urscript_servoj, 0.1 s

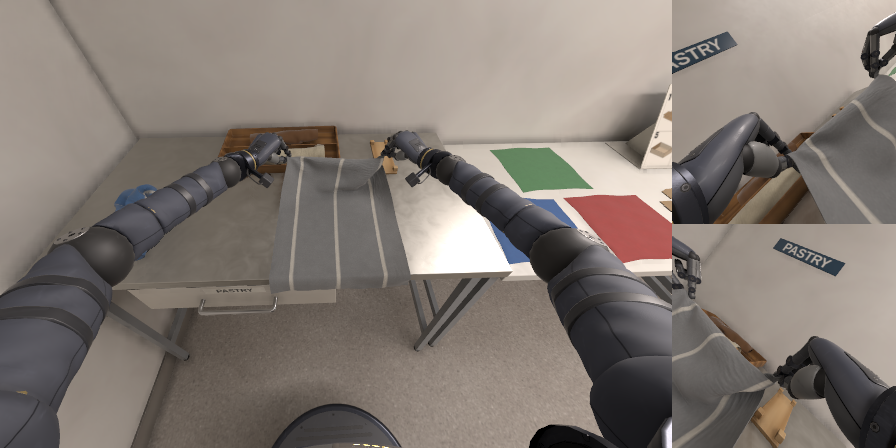R joints 62 30 -66 48 -20 16 83, 809 -195 979, 61 36 -70, 60 36 71, 0, tips 13 49 122, 23 49 125, 4 50 125, -13 47 122, -27 49 109. L joints 68 24 -78 48 -8 9 80, 812 109 979, 57 -37 -73, -61 39 -69, 0, tips 15 -38 126, 17 -51 126, 6 -45 62, -10 -43 56, -22 -42 51. Torso joints 728. Base. Head -3 49. Camera 128 -4 1437, 66 -3 -75, -5 -100 0
servoj([1.0853, 0.5248, -1.1437, 0.8338, -0.3455, 0.2834, 1.4522]) # right
rq_move(255) # right
set_thumb([0.013, 0.049, 0.122]) # right
set_index([0.023, 0.049, 0.125]) # right
set_middle([0.004, 0.050, 0.125]) # right
set_ring([-0.013, 0.047, 0.122]) # right
set_little([-0.027, 0.049, 0.109]) # right
servoj([1.1864, 0.4132, -1.3593, 0.8352, -0.1460, 0.1608, 1.3935]) # left
rq_move(255) # left
set_thumb([0.015, -0.038, 0.126]) # left
set_index([0.017, -0.051, 0.126]) # left
set_middle([0.006, -0.045, 0.062]) # left
set_ring([-0.010, -0.043, 0.056]) # left
set_little([-0.022, -0.042, 0.051]) # left
set_torso([0.728])
set_base([0.000, 0.000, 0.0000])
set_head([-0.0520, 0.8514])

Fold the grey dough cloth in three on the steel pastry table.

servoj([1.0589, 0.5664, -1.1763, 0.9120, -0.3461, 0.2380, 1.4719]) # right
set_thumb([0.018, 0.072, 0.110]) # right
set_index([0.019, 0.032, 0.118]) # right
set_middle([0.005, 0.042, 0.121]) # right
set_ring([-0.013, 0.048, 0.122]) # right
servoj([1.1529, 0.4485, -1.3647, 0.9124, -0.1501, 0.1151, 1.3834]) # left
set_thumb([0.019, -0.072, 0.110]) # left
set_index([0.023, -0.021, 0.109]) # left
set_ring([-0.010, -0.044, 0.056]) # left
set_little([-0.021, -0.042, 0.051]) # left
